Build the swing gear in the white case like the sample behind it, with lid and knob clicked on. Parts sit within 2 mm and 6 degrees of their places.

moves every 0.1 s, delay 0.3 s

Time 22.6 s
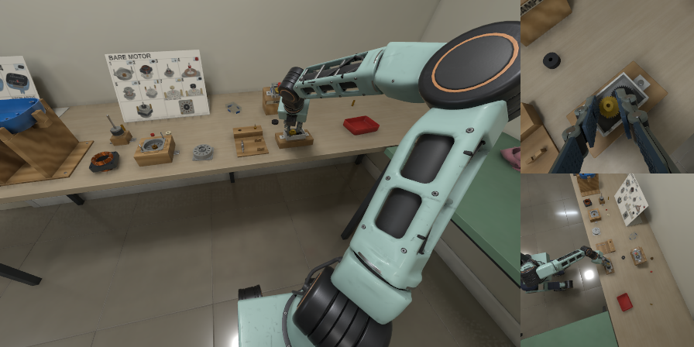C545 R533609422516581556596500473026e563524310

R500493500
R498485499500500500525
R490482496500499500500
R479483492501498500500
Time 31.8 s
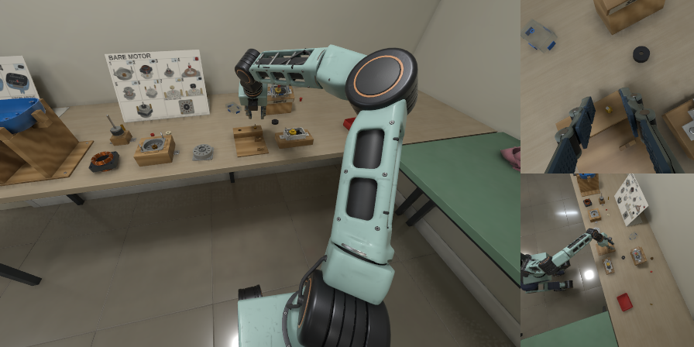C545 R494603436504582557600500494040e548533328

hold
R500510500500500500477
R500521501
R500523501
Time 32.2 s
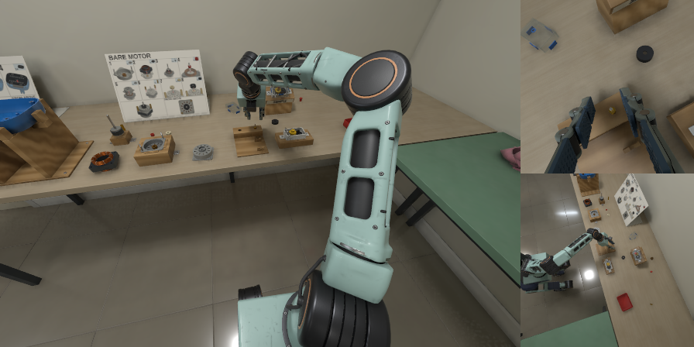C545 R494603437504581558600500494040e547534329

R500515500e499501501
R500508499
hold
hold
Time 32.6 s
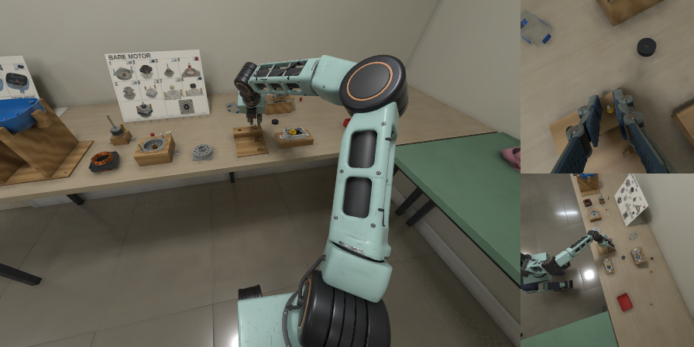C545 R494612437504581558600500494017e547536331

hold
R500500500500500500483
hold
hold
hold
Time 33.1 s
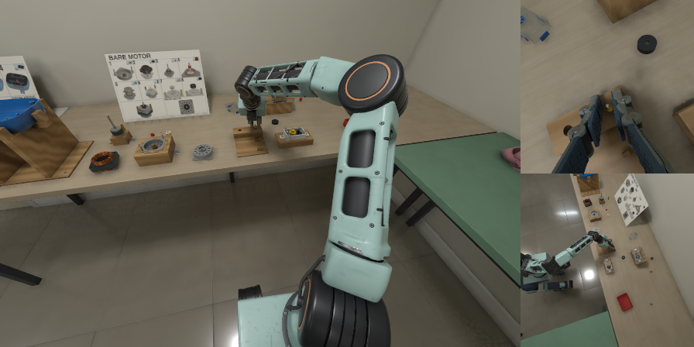C545 R494612437504581558600500494017e546536331

hold
hold
hold
hold
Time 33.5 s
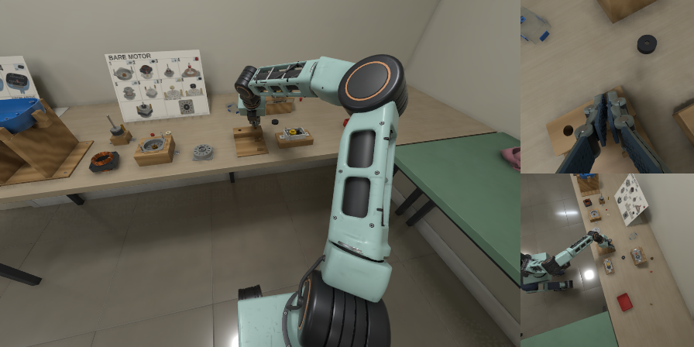C545 R494612437504581558600500494004e546536331

R500494500
R500487500
R500481500
R501477500
R506473498500501500500
R513471495
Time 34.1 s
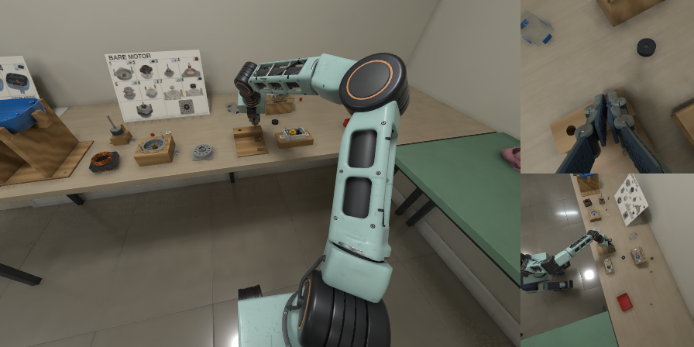C545 R494608437504581558600500494004e546535330

R525474491500502500500
R537481486500503500500
R544489484500503500500
R545495483500503500500e522485472
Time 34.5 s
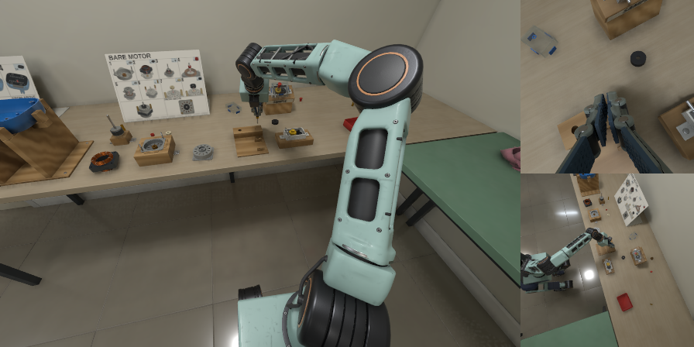C545 R500596435505581558600499492004e550531325

R545500483499503500500e520487472
R542501484499503500500e518490475
R537503486
R531505488500502500500
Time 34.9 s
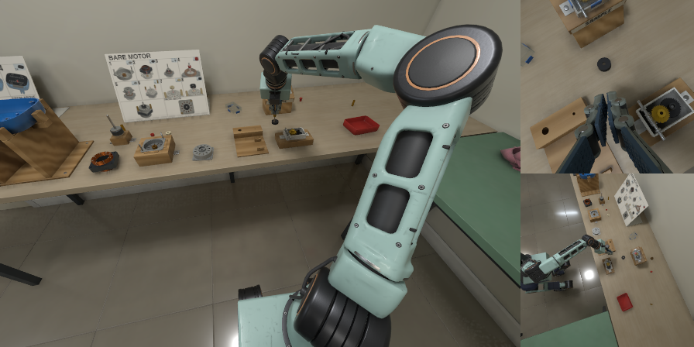C545 R519593427507581558599500488004e560524313

R521508493
R511510496
R505507498
hold
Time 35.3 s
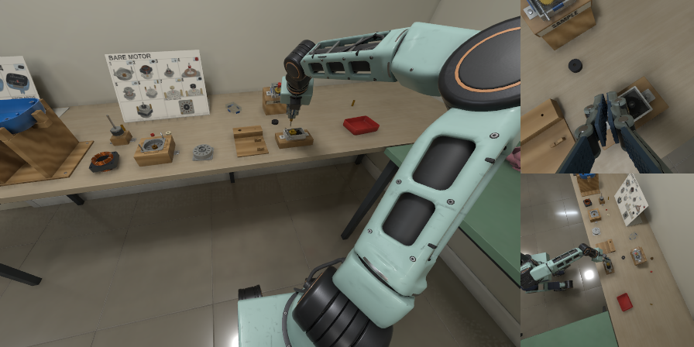C545 R532595422508581558599500485004e566522305

R500500500
hold
hold
hold
